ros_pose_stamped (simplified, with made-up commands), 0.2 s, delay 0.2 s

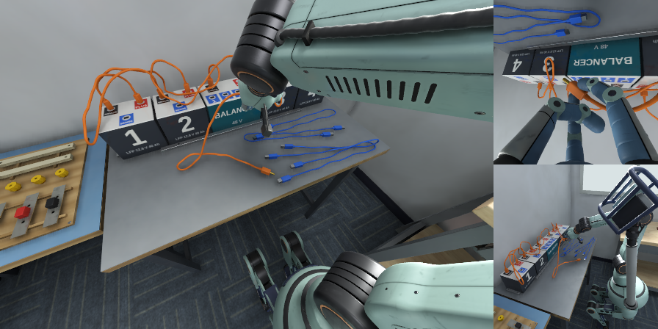R 445 -14 197, 66 -32 -69, 62 74 25, 21, tips 0 28 102, 15 3 149, -11 3 148. Base. Camera 87 180 448, 54 -24 -81, -41 -91 0
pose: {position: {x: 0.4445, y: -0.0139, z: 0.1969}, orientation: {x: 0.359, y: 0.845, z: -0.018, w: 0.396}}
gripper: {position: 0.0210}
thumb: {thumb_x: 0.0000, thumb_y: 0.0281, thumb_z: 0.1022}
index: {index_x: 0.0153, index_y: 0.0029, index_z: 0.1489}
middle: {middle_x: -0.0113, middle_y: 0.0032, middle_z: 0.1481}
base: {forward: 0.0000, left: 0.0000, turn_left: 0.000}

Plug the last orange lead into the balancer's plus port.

pose: {position: {x: 0.5251, y: -0.0329, z: 0.2020}, orientation: {x: 0.480, y: 0.770, z: 0.126, w: 0.400}}
gripper: {position: 0.0064}
thumb: {thumb_x: 0.0000, thumb_y: 0.0280, thumb_z: 0.1015}
index: {index_x: -0.0023, index_y: 0.0002, index_z: 0.1414}
middle: {middle_x: 0.0042, middle_y: 0.0013, middle_z: 0.1410}
